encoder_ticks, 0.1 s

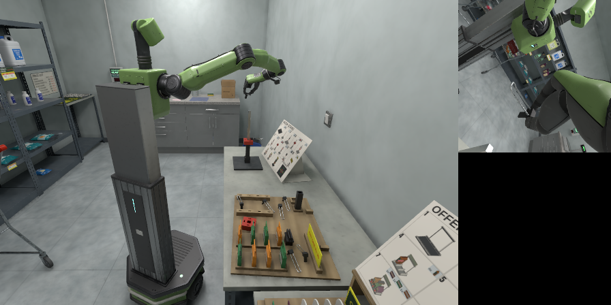R joints -27 120 70 102 30, 418 -401 1341, 28 46 -84, -53 80 26, 6, tips 16 31 124, 16 59 126, 7 45 63, -10 43 56. Torso joints 859. Base. Camera -880 -850 1579, 84 36 -42, 40 -92 1
1746,3419,2845,3205,2395,6,16,31,124,16,59,126,7,45,63,-10,43,56,859,0,0,2048

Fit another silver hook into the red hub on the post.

1695,3383,2891,3202,2355,0,16,46,119,18,44,121,7,45,62,-10,43,56,859,0,0,2048
